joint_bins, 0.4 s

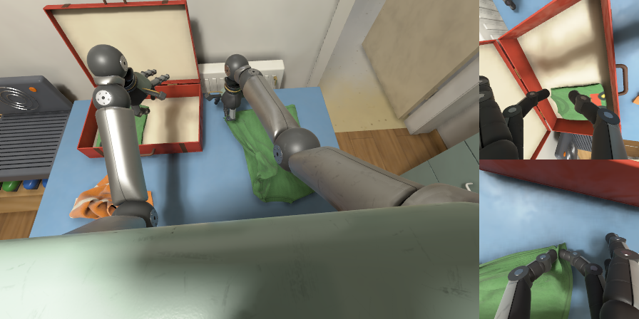R joints 44 -14 -3 40 -17 -83 14, 660 0 30, -2 18 -98, 97 26 3, 0, tips 0 -11 145, 23 79 145, 0 7 147, -23 83 143. L joints 20 -2 5 104 -7 -104 -24, 616 253 179, 33 0 -94, -85 43 -30, 30, tips 0 25 145, 23 -103 129, 0 -23 146, -23 -103 129. Torso joints 749. Base. Head -5 64. Camera 118 -4 734, 43 -4 -90, -8 -100 0

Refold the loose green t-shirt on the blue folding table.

127 123 176 139 117 116 123 0 128 128 128 128 128 128 128 128 128 128 128 128 128 128 128 128 128 128 128 61 128 128 128 128 128 128 128 128 128 128 128 128 128 128 128 128 128 128
